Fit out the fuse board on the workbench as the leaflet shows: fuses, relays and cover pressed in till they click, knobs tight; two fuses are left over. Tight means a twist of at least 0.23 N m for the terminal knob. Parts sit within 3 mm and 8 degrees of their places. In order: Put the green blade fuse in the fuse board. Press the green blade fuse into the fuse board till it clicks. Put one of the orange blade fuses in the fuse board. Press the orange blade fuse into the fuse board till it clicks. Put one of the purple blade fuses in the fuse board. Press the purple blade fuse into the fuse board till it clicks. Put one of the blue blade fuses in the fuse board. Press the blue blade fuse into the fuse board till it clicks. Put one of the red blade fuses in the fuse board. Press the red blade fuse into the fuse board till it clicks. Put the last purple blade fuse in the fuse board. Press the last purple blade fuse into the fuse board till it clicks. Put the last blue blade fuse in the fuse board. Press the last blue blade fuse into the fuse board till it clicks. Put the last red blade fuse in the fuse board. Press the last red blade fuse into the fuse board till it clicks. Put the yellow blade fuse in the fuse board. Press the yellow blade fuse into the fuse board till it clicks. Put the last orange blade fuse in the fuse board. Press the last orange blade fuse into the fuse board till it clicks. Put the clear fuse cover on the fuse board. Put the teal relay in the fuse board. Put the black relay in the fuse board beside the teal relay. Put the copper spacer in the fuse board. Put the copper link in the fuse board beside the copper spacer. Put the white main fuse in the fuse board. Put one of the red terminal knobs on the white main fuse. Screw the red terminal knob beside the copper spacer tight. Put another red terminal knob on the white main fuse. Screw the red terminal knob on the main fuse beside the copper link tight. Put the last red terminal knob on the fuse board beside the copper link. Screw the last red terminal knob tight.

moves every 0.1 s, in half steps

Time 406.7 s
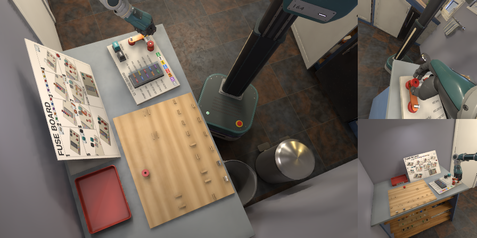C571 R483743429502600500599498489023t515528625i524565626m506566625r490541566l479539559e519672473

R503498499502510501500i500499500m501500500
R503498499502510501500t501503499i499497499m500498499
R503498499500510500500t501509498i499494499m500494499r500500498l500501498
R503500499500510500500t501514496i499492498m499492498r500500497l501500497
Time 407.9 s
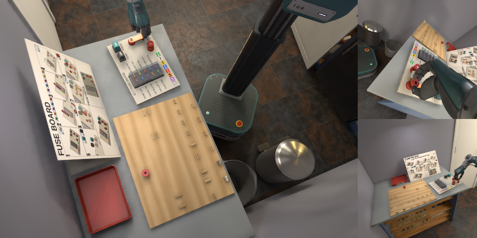C571 R483743430501600499523499403020t514529624i524564625m506565625r490541557l479540552e544683485

R503498495501606503500
R503498495502606501500t503513497r499501499l500501499e601542499
R502500497502604501500
R503500495502600501500
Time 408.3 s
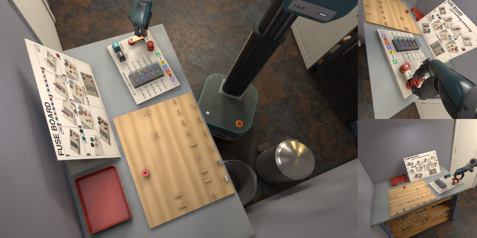C571 R483743430500600498449499414020t514529624i524564625m506565625r490542556l478541551e566691486

R503500495503596502500
R500500496503596502500
R500500496503600502500
R500500496502604501500
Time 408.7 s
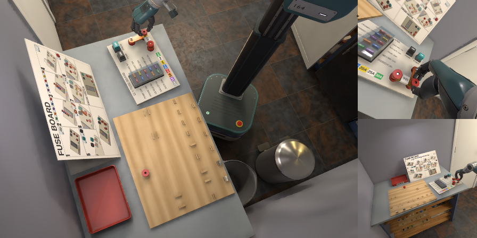C571 R483743430499600499405499468020t514529624i524564625m506565625r490542556l478541551e581703475

R500500496502606501500
R500500496504606500500
R500500496504606500500e482554376
R500500496503606499500e460536400
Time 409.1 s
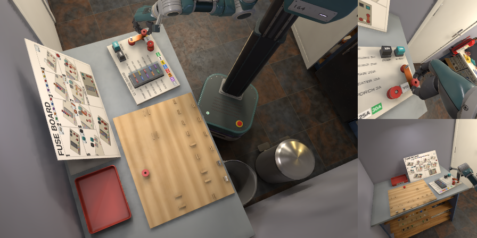C571 R483744430498600500410498543020t514529624i524564625m506565625r490542556l478541551e584718448

R501500498503606499500
R501500498504606497500e437520383
R501500498504606497500
R502500497504584497500e440502398
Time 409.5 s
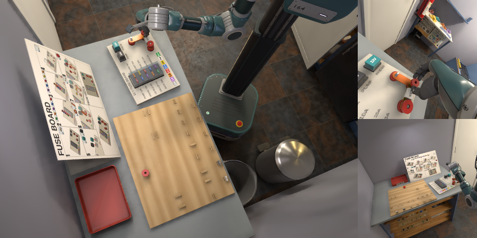C571 R483744430499600501463499593020t514529624i524564625m506565625r490542556l478541551e574722425

R502498497504542497500
R504498497501512498500
hold
hold
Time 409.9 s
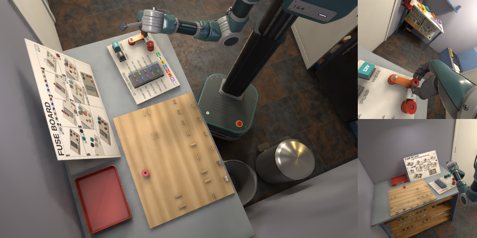C571 R483744430499600501474498596020t515530624i524564625m506565625r490542556l478541551e570722418

R501500498501502498500t502506498i499496499m500497499
R503500499501506498500t499500500i500499500m500499500
R503500499500508500500t500499500i500501500m500501500
R503500499500500500500t500499500i500502500m500502500
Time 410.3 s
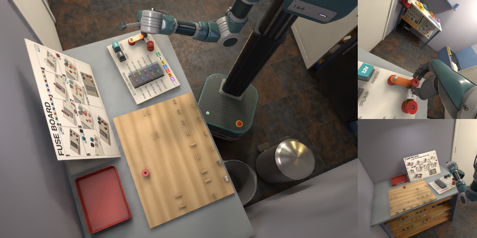C571 R483744430500600502477498597023t514528624i524566625m506567625r490542556l478541551e569722417

R503498499500460500500t500498500i500502500m500502500
R502498501498416499500t500497500i500502500m500503500
R503498502497394501500t500493500i500507500m500506500r500499504l500500502e563494618
R503498502497390501500t501494500m500506500l500499503
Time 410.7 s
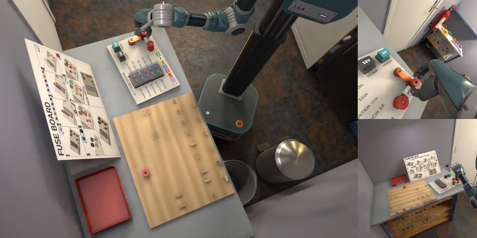C571 R483744430500600502427499568034t514523624i524571626m506572625r490541558l478541552e578722431

R503496502499388502500i500504500m500502500r501497504l501498506
R502496501497388501500r500499505e524450649
R502496501497390501500m500499500l500500503
R502496501497390501500r500501503l500500502
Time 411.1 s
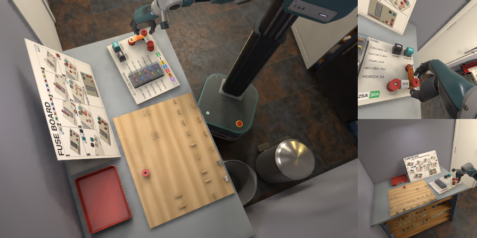C571 R484743430499600501400499494038t515521624i524573626m506573625r490540564l478539558e583712461

R502498501497388501500r500500502l500500502
R502498501496388500500r500500502
R500498500497392498500e417386603
R500498500497394498500e410410562
